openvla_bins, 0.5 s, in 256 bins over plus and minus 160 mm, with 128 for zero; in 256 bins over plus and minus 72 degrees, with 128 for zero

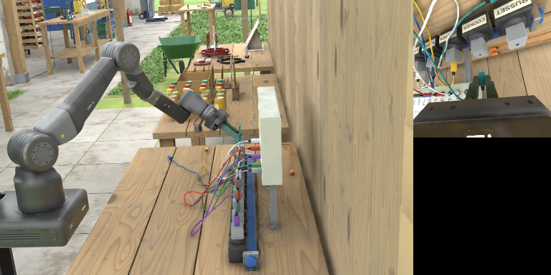R 115 -8 2031, 78 61 -15, 41 -31 85, 14. Base. Camera 794, -7 -95 -31

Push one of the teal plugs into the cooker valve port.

129 136 131 127 128 128 0 128 128 128
